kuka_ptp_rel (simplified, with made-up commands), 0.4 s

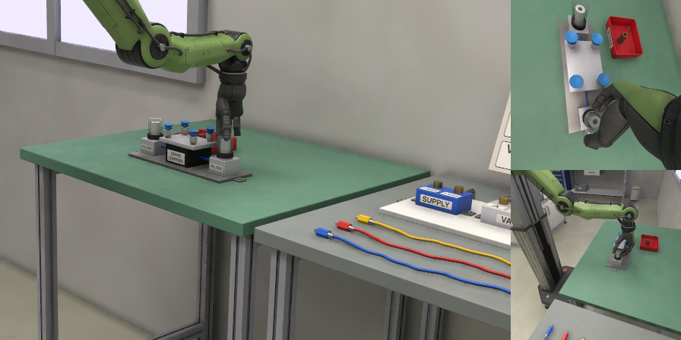R joints 37 -1 55 -90 -45, 558 -166 924, -39 -41 -82, 58 58 -57, 56, tips 14 12 124, 24 82 125, 6 82 126, -10 40 66. Torso joints 871. Base. Camera -894 -1442 1354, 75 61 -25, 64 -77 4

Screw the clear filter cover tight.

PTP_REL {A1 0.12, A2 -0.04, A3 -0.23, A4 -0.06, A5 -0.76}
GRIP(46.4)
SET_thumb({thumb_x -0.1, thumb_y 4.4, thumb_z 0.0})
SET_index({index_x 0.0, index_y -4.8, index_z 0.0})
SET_middle({middle_x 0.0, middle_y -4.9, middle_z 0.0})
